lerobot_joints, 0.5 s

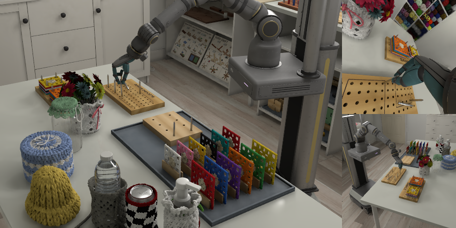R joints 10 48 19 78 -56 29 61, 651 9 92, 0 0 -100, 95 -30 0, 0, tips 13 33 105, 14 48 106, 5 37 59. Torso joints 484. Base. Camera 904 1726 828, -23 -86 -45, -97 25 1
{"j1.pos": 9.6, "j2.pos": 48.4, "j3.pos": 19.3, "j4.pos": 78.1, "j5.pos": -56.3, "j6.pos": 29.3, "j7.pos": 60.9, "grip.pos": 0, "thumb_x.pos": 12.8, "thumb_y.pos": 32.7, "thumb_z.pos": 105.0, "index_x.pos": 13.8, "index_y.pos": 47.8, "index_z.pos": 105.9, "middle_x.pos": 5.5, "middle_y.pos": 36.6, "middle_z.pos": 59.5, "t1.pos": 484.1, "forward.pos": 0.0, "left.pos": 0.0, "turn_left.pos": 0.0}

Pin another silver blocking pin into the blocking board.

{"j1.pos": 9.3, "j2.pos": 48.9, "j3.pos": 18.7, "j4.pos": 77.9, "j5.pos": -56.6, "j6.pos": 28.8, "j7.pos": 61.4, "grip.pos": 0, "thumb_x.pos": 13.4, "thumb_y.pos": 36.7, "thumb_z.pos": 103.9, "index_x.pos": 13.8, "index_y.pos": 44.5, "index_z.pos": 104.8, "middle_x.pos": 5.4, "middle_y.pos": 36.5, "middle_z.pos": 60.2, "t1.pos": 484.1, "forward.pos": 0.0, "left.pos": 0.0, "turn_left.pos": 0.0}
